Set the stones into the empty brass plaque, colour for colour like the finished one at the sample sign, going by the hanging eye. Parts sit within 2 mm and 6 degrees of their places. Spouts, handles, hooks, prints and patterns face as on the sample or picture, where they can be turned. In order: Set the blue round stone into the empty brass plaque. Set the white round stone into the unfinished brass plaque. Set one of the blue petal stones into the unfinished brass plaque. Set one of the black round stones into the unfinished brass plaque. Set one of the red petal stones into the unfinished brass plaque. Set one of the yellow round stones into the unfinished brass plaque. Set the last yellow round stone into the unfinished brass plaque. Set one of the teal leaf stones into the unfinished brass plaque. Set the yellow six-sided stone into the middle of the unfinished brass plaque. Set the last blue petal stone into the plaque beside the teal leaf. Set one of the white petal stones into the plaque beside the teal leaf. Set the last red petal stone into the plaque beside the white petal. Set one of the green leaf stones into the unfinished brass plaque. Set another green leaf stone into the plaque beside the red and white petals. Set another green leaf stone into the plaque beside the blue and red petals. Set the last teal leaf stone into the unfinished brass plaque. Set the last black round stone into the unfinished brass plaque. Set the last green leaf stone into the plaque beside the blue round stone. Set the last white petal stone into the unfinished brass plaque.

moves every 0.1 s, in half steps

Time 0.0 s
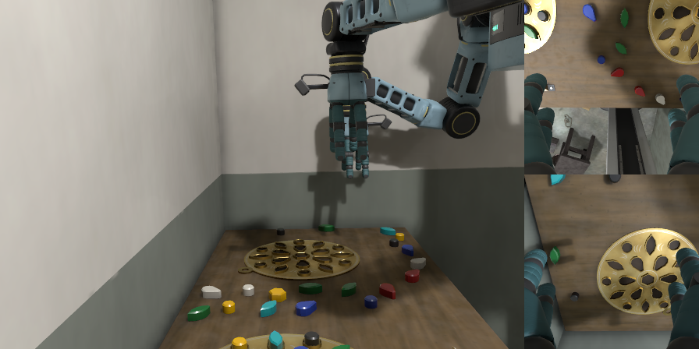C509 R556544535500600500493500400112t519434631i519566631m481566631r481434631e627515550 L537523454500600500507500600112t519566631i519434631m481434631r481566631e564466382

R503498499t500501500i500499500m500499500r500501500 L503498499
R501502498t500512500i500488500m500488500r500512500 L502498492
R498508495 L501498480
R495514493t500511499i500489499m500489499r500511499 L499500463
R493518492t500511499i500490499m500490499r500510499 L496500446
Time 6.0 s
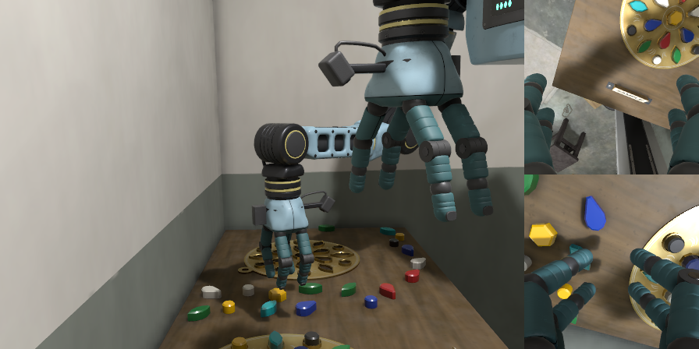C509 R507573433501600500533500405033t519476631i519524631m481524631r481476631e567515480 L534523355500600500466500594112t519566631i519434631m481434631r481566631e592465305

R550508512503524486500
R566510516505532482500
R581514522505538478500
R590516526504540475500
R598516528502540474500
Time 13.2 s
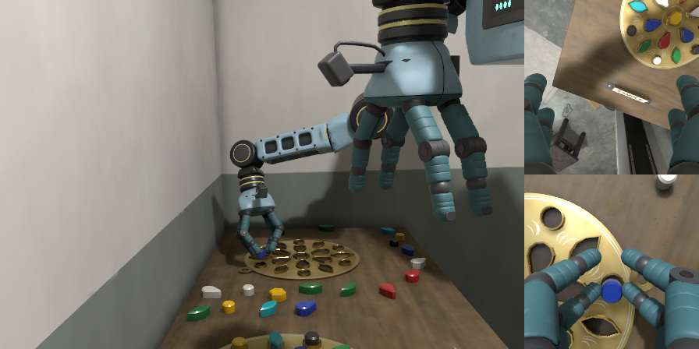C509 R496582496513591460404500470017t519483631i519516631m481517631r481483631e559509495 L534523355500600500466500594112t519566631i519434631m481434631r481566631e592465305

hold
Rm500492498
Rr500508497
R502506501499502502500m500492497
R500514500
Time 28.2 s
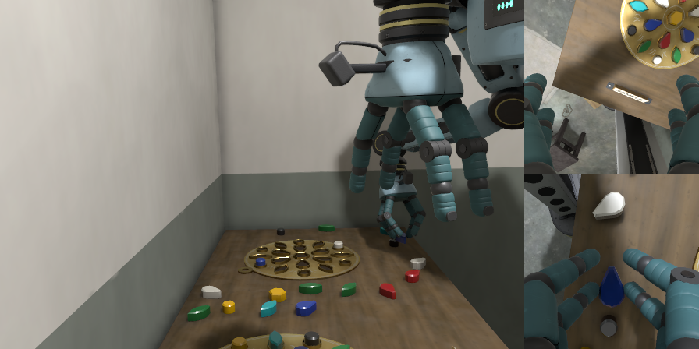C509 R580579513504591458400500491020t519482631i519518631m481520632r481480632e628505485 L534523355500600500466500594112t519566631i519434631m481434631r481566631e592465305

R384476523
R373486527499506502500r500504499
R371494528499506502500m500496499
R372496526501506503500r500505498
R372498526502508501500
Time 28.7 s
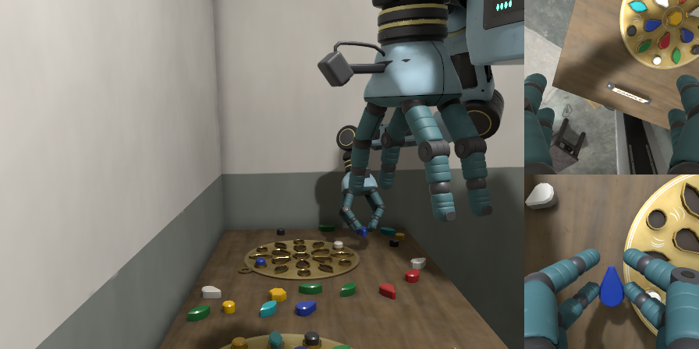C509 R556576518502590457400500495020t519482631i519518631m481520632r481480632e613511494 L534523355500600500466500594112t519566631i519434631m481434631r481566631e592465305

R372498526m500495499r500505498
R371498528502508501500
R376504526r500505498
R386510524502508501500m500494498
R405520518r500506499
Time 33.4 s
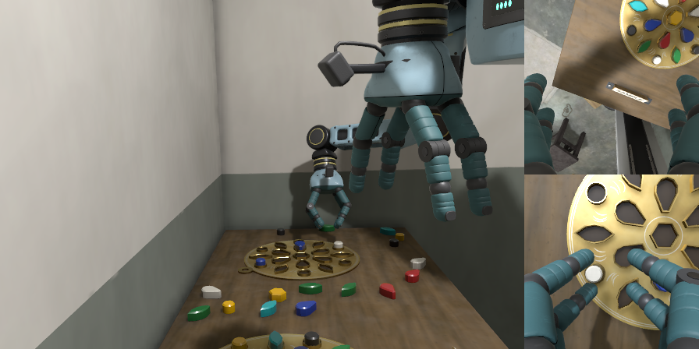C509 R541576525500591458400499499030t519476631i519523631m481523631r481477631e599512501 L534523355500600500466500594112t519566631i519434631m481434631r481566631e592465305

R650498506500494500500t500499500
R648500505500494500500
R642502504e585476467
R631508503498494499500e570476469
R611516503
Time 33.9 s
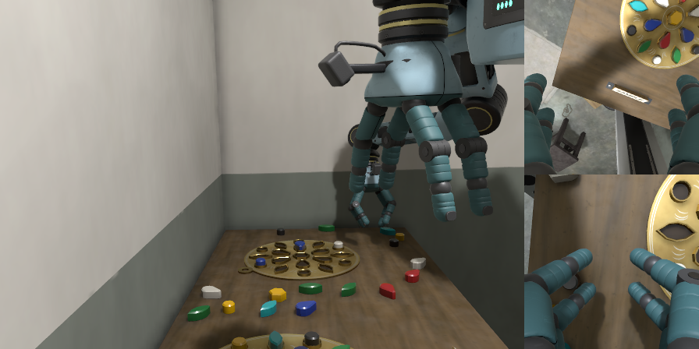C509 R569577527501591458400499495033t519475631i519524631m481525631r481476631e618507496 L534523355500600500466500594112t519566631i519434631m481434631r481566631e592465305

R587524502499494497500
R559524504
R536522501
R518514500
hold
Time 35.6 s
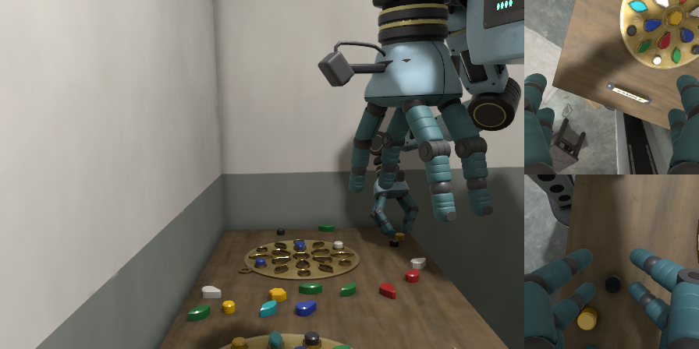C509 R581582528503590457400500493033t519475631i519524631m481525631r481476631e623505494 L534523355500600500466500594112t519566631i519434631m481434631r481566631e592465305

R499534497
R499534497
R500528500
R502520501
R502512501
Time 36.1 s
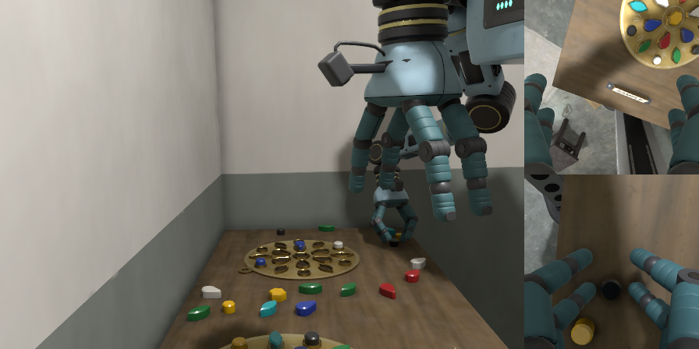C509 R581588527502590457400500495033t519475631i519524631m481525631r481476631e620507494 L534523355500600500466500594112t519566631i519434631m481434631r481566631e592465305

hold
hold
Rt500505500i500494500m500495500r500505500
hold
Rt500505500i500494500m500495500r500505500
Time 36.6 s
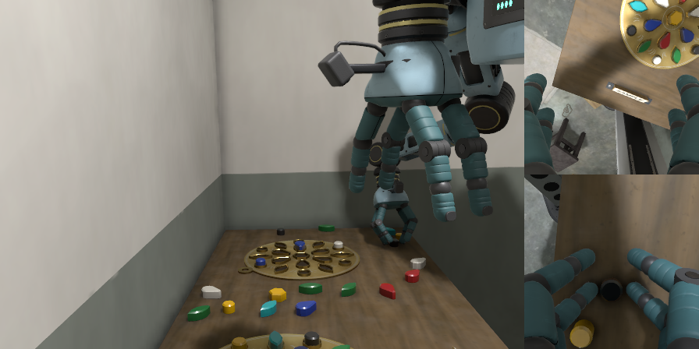C509 R581588527502590457400500495026t519479631i519521631m481522631r481479631e620507494 L534523355500600500466500594112t519566631i519434631m481434631r481566631e592465305

Rt500501499i500498499m500498499r500502499
Rt500507498i500489497m500489497r500511497
Rt500503500i500498500m500497500r500502500
Rt500506499i500490497m500489497r500511497
Rt500511496i500482492m500479491r500521491
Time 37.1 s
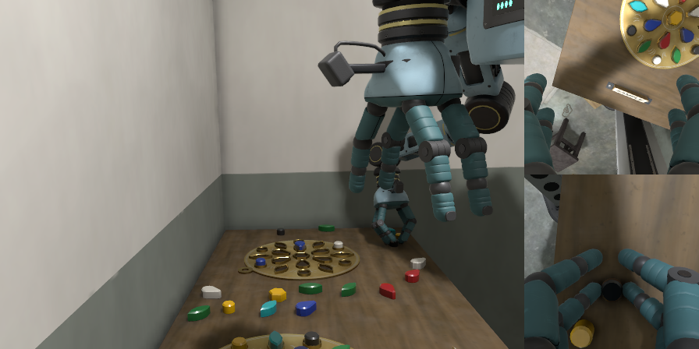C509 R581588527502590457400500495012t519485630i519513630m481518631r481483631e620507494 L534523355500600500466500594112t519566631i519434631m481434631r481566631e592465305

R503498499t500498501i500504501m500499500r500501500
R503488499
R501476498
R493460492m500498500
R481450484
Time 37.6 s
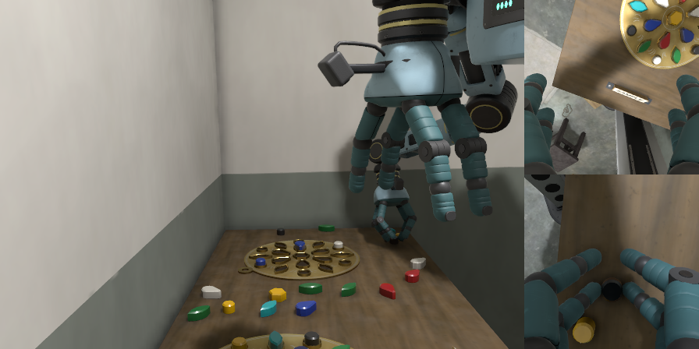C509 R581586527502590457400500495017t519483631i519516631m481519631r481482631e621506494 L534523355500600500466500594112t519566631i519434631m481434631r481566631e592465305

R461446466m500497500r500502500
R441450449m500497499
R419462431499500502500m500496499r500503499
R403476418e472526467
R393486411r500504499e459532465
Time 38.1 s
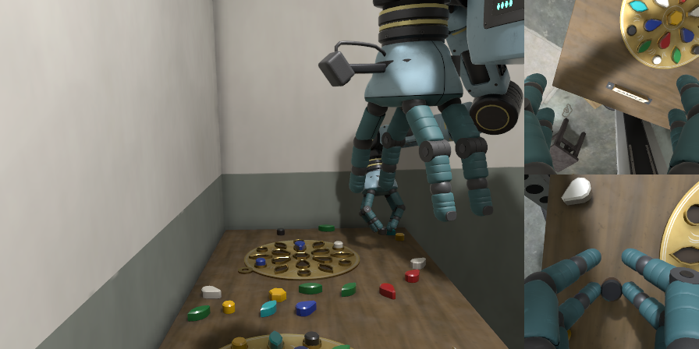C509 R569577517502591458400500495018t519483631i519517631m481518632r481482632e621508489 L534523355500600500466500594112t519566631i519434631m481434631r481566631e592465305

R392494408r500504499
R395502412
R403512418m500496499
R419520431
R438526445m500495498r500505498
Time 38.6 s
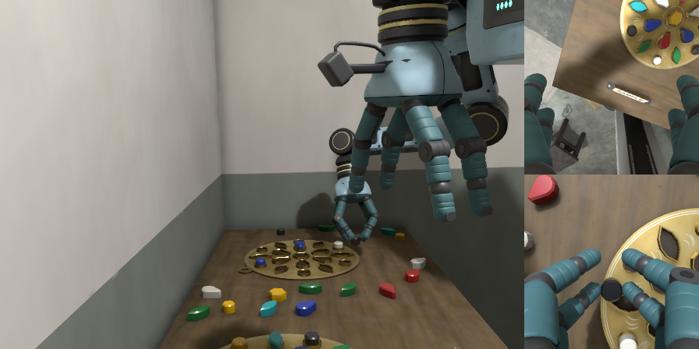C509 R549578500502591458400500495018t519483631i519517631m481518632r481482632e612514484 L534523355500600500466500594112t519566631i519434631m481434631r481566631e592465305

R460526464
R475520478
R489512490
hold
R500502500r500506498
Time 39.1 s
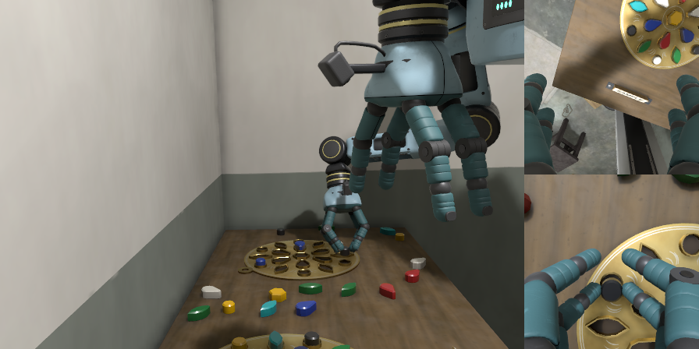C509 R543582495502590457400500495018t519483631i519517631m481518631r481482631e608515482 L534523355500600500466500594112t519566631i519434631m481434631r481566631e592465305

Rm500495498
hold
Rm500494498r500506499
R502500501
R503508499500502500500
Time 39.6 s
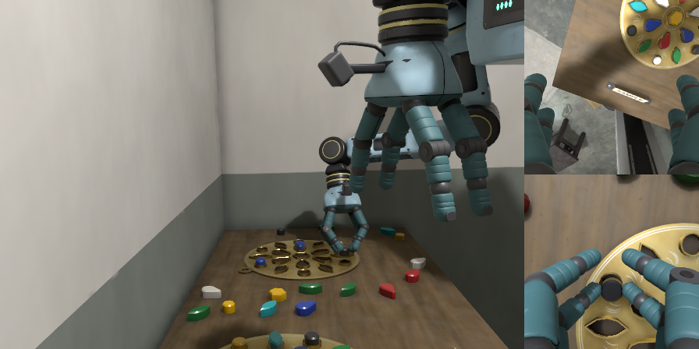C509 R543582495502590457400500495018t519483631i519517631m481518631r481482631e608515482 L534523355500600500466500594112t519566631i519434631m481434631r481566631e592465305

R504516500
R503522499
R503524499500502500500r500507498
R502520501m500493499
R502516501t500494500i500506500m500499499r500501498
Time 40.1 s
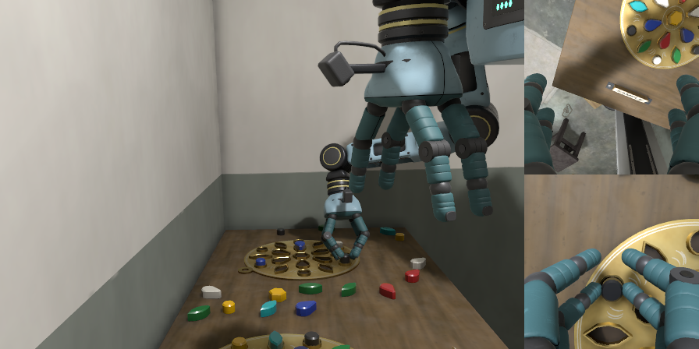C509 R544586495501590457400500497018t519483631i519517631m481518631r481483632e607515482 L534523355500600500466500594112t519566631i519434631m481434631r481566631e592465305

Rt500492500i500508500m500502499r500497498
Rt500494500m500503499r500496498
Rm500504499r500496499
Rm500504500r500496501
Rm500504501r500497501
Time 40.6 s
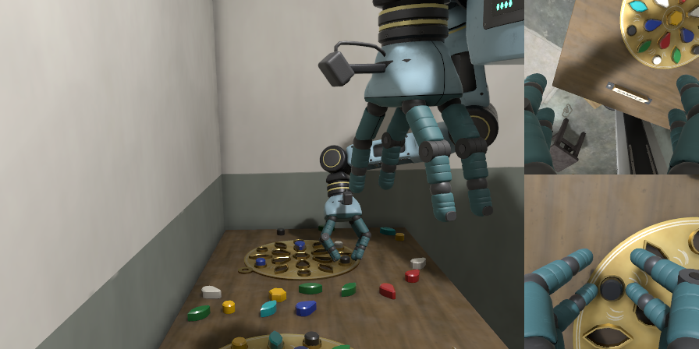C509 R544587495501590457400500497033t519476631i519525631m481523631r481477630e607516482 L534523355500600500466500594112t519566631i519434631m481434631r481566631e592465305

hold
hold
R503494499
R503484499
R503472499
R505460491500498500500
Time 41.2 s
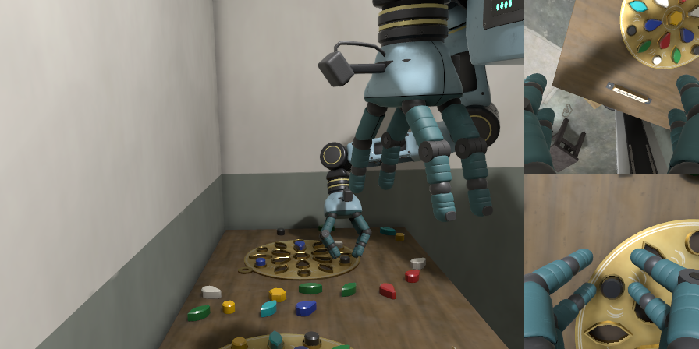C509 R544584495501591458400500497033t519476631i519525631m481524631r481477631e608515482 L534523355500600500466500594112t519566631i519434631m481434631r481566631e592465305

R508450480500496500500t500498500i500501500m500502500r500497500
R516452456500492500500
R523458433500490500500i500501500
R531472410500488500500i500501500e550482474
R536484395498486499500e558474492
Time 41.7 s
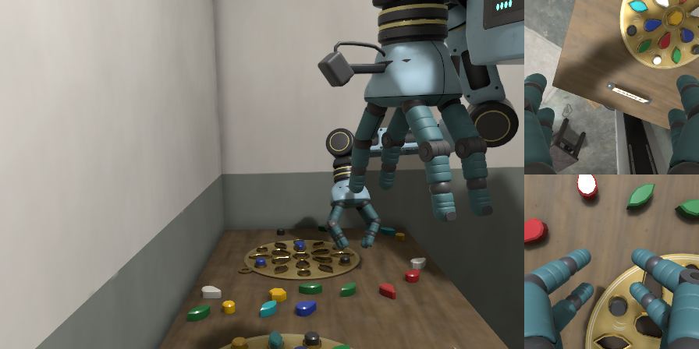C509 R547577484504591459400500491036t519474631i519526631m481526631r481474631e614514478 L534523355500600500466500594112t519566631i519434631m481434631r481566631e592465305

R539494385498486499500e558472496
R540498383497484501500e554470505
R541502386497484501500e545474496
R536508395497484501500e534478504
R533516411497486501500e521486511
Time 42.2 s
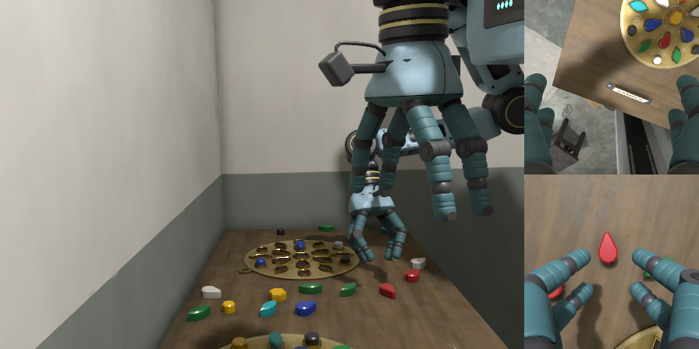C509 R555577462508591459402500481036t519474631i519526631m481526631r481474631e624508478 L534523355500600500466500594112t519566631i519434631m481434631r481566631e592465305

R525524430498488499500e510494512
R519524454498490499500
R512522472
hold
hold
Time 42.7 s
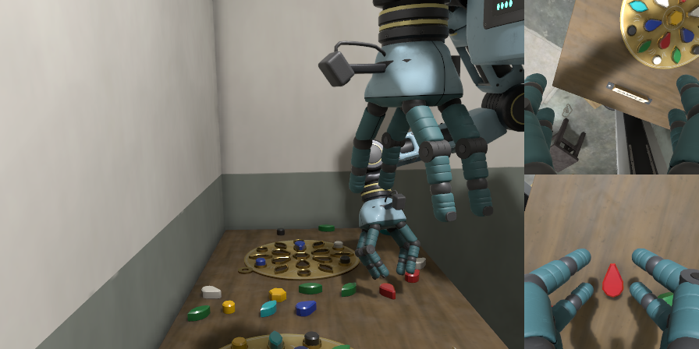C509 R558581454510591459403500476036t519474631i519526631m481526631r481474631e625507479 L534523355500600500466500594112t519566631i519434631m481434631r481566631e592465305

hold
hold
R500514500
R499528497
R499536497
R500536500
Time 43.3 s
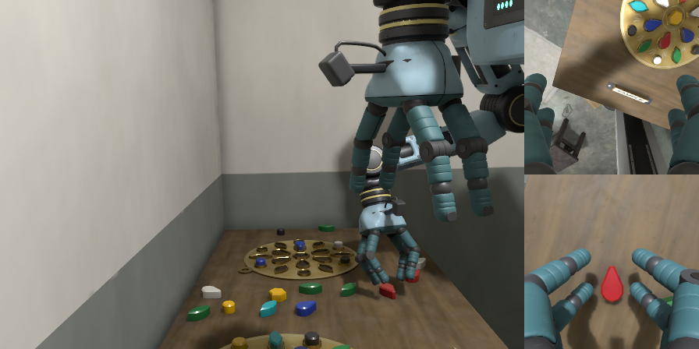C509 R558584454511590459403500476036t519474631i519526631m481526631r481474631e624508479 L534523355500600500466500594112t519566631i519434631m481434631r481566631e592465305

R502528501
R502522501
hold
hold
hold
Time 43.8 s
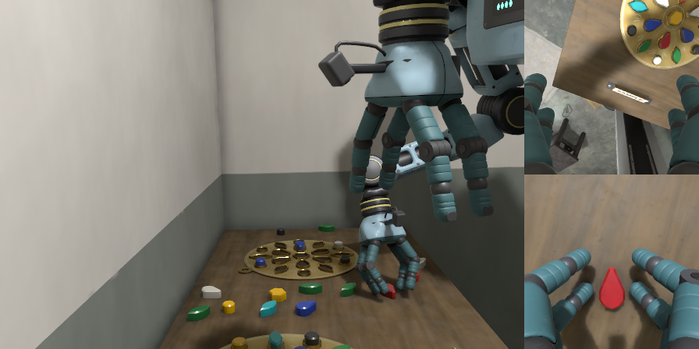C509 R558588454510590459403500476036t519474631i519526631m481526631r481474631e623509479 L534523355500600500466500594112t519566631i519434631m481434631r481566631e592465305

Rt500506500i500495500m500494500r500504500
hold
Rt500506500i500495500r500504500
Rt500504500i500495500m500496500r500504500
Rt500502500r500504500
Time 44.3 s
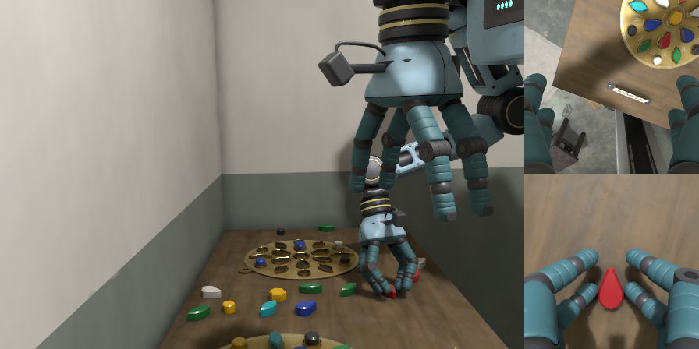C509 R558588454510591459403500476022t519481631i519520631m481520631r481478631e623509479 L534523355500600500466500594112t519566631i519434631m481434631r481566631e592465305

Ri500499500m500499500r500501501
R502498501i500499500m500498500r500503500
R502488501r500504500
R501476503
R498460508500504500500r500504500
R495450518500512500500m500497499
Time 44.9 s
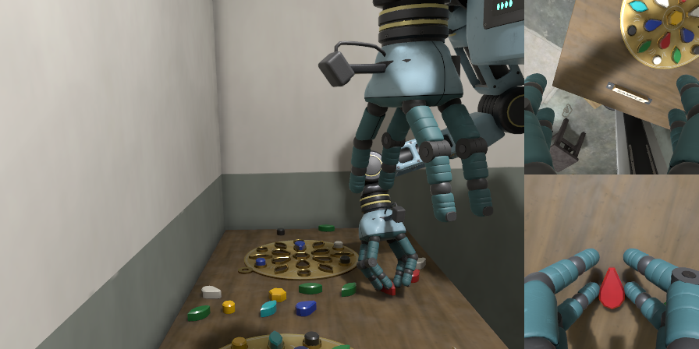C509 R558586454510591459403500476021t519482631i519518631m481520632r481480632e624508479 L534523355500600500466500594112t519566631i519434631m481434631r481566631e592465305

R488448537500522500500r500504499
R479452554500532500500m500496498
R471462573500542500500r500504499
R465474585500548500500r500504499e497502494
R463486593500552500500m500495499
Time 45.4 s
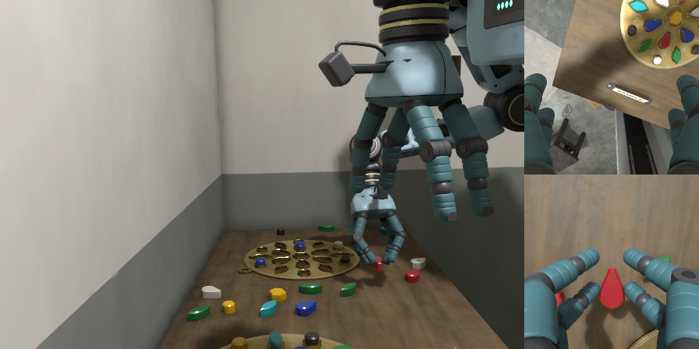C509 R553577464501591458400500497021t519482631i519518631m481520631r481481632e626507479 L534523355500600500466500594112t519566631i519434631m481434631r481566631e592465305

R461492597500554500500m500495499r500505498
R461498597500554500500
R463500598502554501500
R462500600502554501500m500494498
R462500600502554501500
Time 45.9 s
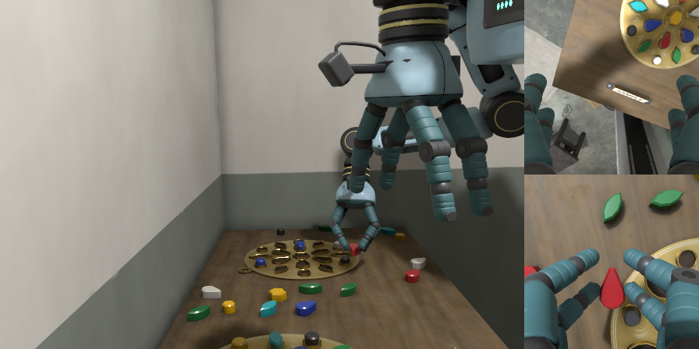C509 R544576483487590460406501533021t519482631i519518631m481520631r481481631e622509480 L534523355500600500466500594112t519566631i519434631m481434631r481566631e592465305

R462500600502554501500
R462500600502554501500m500493499r500506499
R462500600502554501500
R463500598500554500500r500506498
R464506596500554500500m500493498
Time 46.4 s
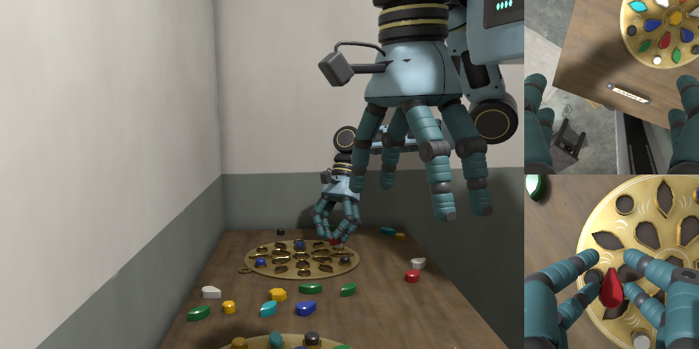C509 R536576502473590467424501564021t519482631i519518631m481519632r481481632e615512482 L534523355500600500466500594112t519566631i519434631m481434631r481566631e592465305

R467512589502554501500r500507498
R473522574502550501500r500507498
R480526560502544501500
R488526541502534501500
R493522523502522501500m500493497r500508498
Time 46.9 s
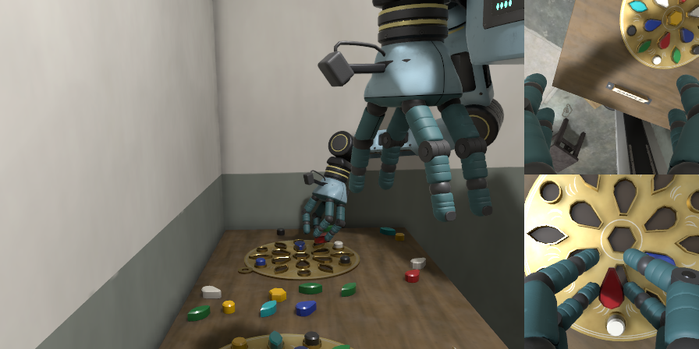C509 R530580517464590477448501585021t519482631i519518631m481519632r481481631e609515483 L534523355500600500466500594112t519566631i519434631m481434631r481566631e592465305

hold
R500506504500506500500
Rm500492498
Rr500508497
hold
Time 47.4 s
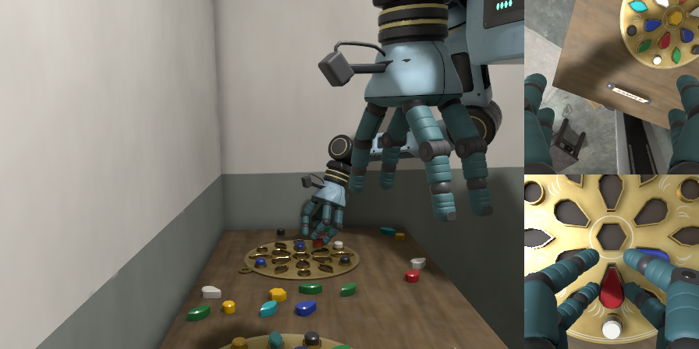C509 R529582518463590479453501588021t519482631i519518631m481519631r481481631e608515483 L534523355500600500466500594112t519566631i519434631m481434631r481566631e592465305

Rr500509497
hold
R501502498m500491497
R501510498502496501500
R501518498
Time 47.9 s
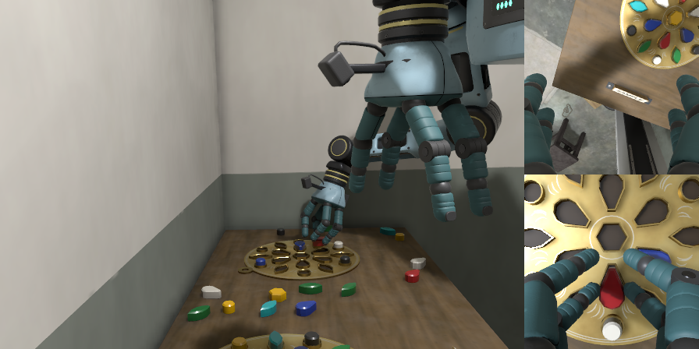C509 R529583518463590479452500588021t519482631i519518631m481519631r481481631e607515483 L534523355500600500466500594112t519566631i519434631m481434631r481566631e592465305

R501522498500496500500
R503522499m500491497
R502518501500498500500
R502514501t500492500i500508500m500499498r500501498
Rm500500498r500499498
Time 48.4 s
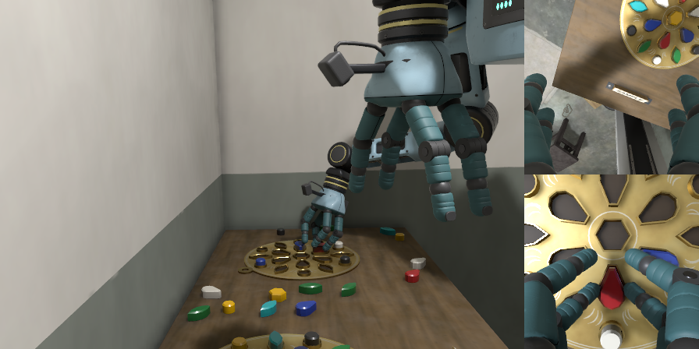C509 R529587518463590479450500587028t519478631i519521631m481520631r481480631e606515483 L534523355500600500466500594112t519566631i519434631m481434631r481566631e592465305

Rm500501498r500498499
Rm500502499r500498499
Rm500503500r500497500
Rm500504501r500496501
Rm500504501r500496501
R503498499r500497501
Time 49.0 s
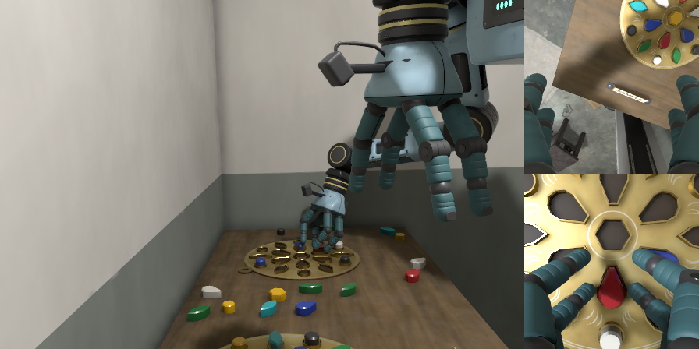C509 R529587518463590479450500587036t519474631i519526631m481524630r481475630e606515483 L534523355500600500466500594112t519566631i519434631m481434631r481566631e592465305

R503492499m500502501
R503482499e501502494
R505470503
R515456506499502502500
R529450513498504504500t500502500i500498500m500498500r500502500
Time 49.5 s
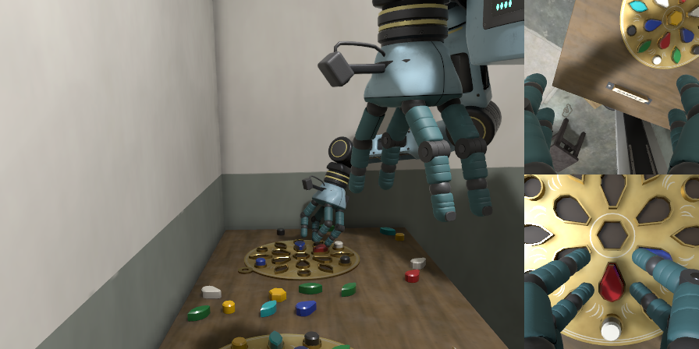C509 R530582519463590479451500587036t519474631i519526631m481526631r481474631e607515482 L534523355500600500466500594112t519566631i519434631m481434631r481566631e592465305

R556452522496508507500t500506498i500492498m500492498r500507498
R582460533495512509500t500502500i500498500m500498500r500502500
R608474544494514511500m500501500r500499500
R625486551494516512500i500503501m500503501r500497501
R634494554493516514500t500499500
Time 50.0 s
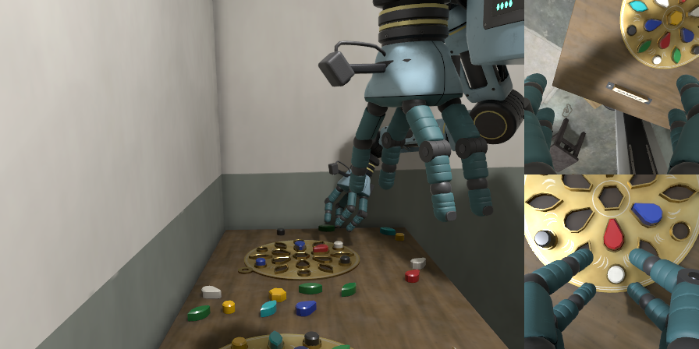C509 R547576526455587479458500591032t519476631i519524631m481524631r481476631e618512480 L534523355500600500466500594112t519566631i519434631m481434631r481566631e592465305

R638498556494518515500
R638500556494518515500
R636500555494518515500
R630504554496518516500
R619508548497518514500e518486509
